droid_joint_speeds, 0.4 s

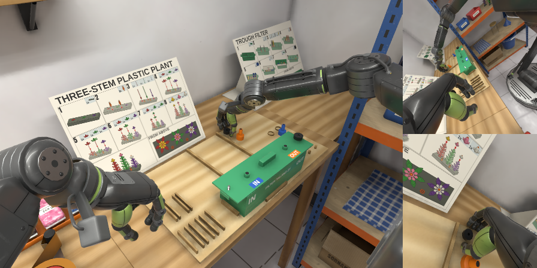R joints 82 40 -107 65 61 -40 56, 653 -320 25, 0 0 -100, 98 -19 0, 40, tips 15 20 124, 21 75 126, 4 75 125, -13 75 122, -28 76 109. L joints 88 64 -83 114 116 -67 -44, 388 184 201, -1 0 -100, -1 100 0, 20, tips 15 -30 124, 24 -64 126, 6 -65 126, -10 -40 66, -21 -39 60. Torso joints 456. Base. Camera 110 300 614, 59 -54 -60, -67 -74 0

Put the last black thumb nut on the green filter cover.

[0.00, 0.00, 0.00, 0.00, 0.00, 0.00, 0.00, 0.70, -0.001, 0.012, 0.000, 0.000, -0.022, 0.001, 0.000, -0.017, 0.000, 0.000, -0.021, -0.002, 0.001, -0.020, 0.000, 0.00, 0.00, 0.00, 0.00, 0.00, 0.00, 0.00, 0.80, 0.000, 0.000, 0.000, 0.000, 0.000, 0.000, 0.000, 0.000, 0.000, 0.000, 0.000, 0.000, 0.000, 0.000, 0.000, 0.000, 0.000, 0.000, 0.000]
